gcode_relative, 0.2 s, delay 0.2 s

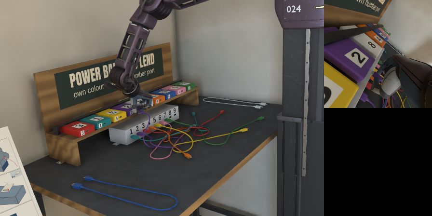R 118 -585 936, -7 -8 -99, -100 1 7, 3, tips 15 28 90, 15 48 91, 5 38 52, -9 35 47, -18 36 43. Base. Camera 1058 238 1322, -76 -58 -29, -59 81 -9

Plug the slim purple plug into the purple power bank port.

G91 G1 X-0.3 Y-4.0 Z0.1 A0.0 B0.0 C0.0 S0.0
